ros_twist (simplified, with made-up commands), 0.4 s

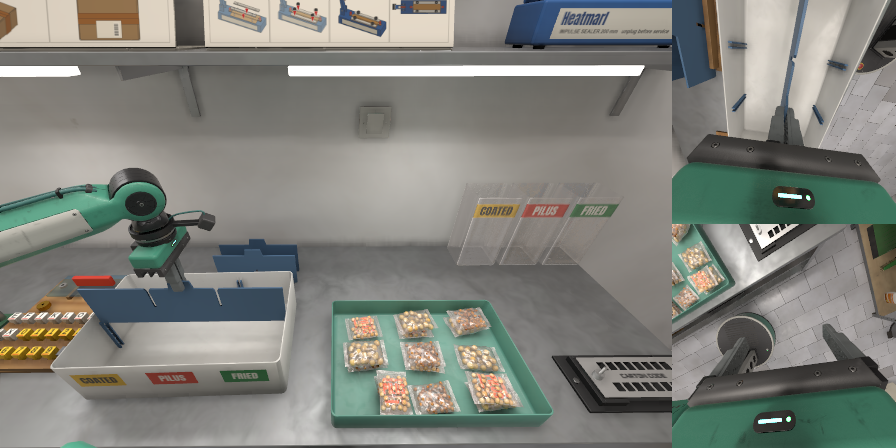R 338 -470 1129, 15 -1 -99, 0 -100 1, 110. L 416 452 1020, 0 1 -100, -95 -32 0, 3. Base. Head 17 34. Camera 137 26 1439, 79 24 -57, 29 -96 0

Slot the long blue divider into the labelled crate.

right_twist: {linear: {x: 0.000, y: 0.000, z: 0.000}, angular: {x: 0.00, y: 0.00, z: 0.00}}
right_gripper: {position: 0.110}
left_twist: {linear: {x: 0.000, y: 0.002, z: -0.088}, angular: {x: 0.00, y: 0.00, z: 0.00}}
left_gripper: {position: 0.000}
cmd_vel: {linear: {x: 0.000, y: 0.000}, angular: {z: 0.000}}
head: {pan: 0.00, tilt: 0.00}
